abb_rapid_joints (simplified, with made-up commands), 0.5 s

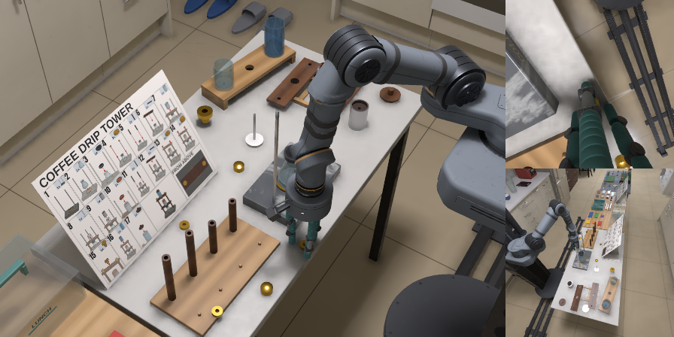R joints -11 -49 53 119 -2 10 132, 374 307 14, 0 0 -100, -97 -26 0, 44. Torso joints 771. Base. Camera -74 1192 1369, 37 -55 -74, -83 -56 0
MoveAbsJ [-11.1,-48.7,52.6,118.8,-1.6,9.8,131.5], v10, fine, tool0;
g_MoveTo 43.7;
Set_torso [770.6];
Set_base [0.0,0.0,0.0];

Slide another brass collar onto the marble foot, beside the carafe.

MoveAbsJ [-11.1,-48.7,52.7,118.9,-1.7,9.4,131.4], v10, fine, tool0;
g_MoveTo 19.6;
Set_base [0.0,0.2,0.0];
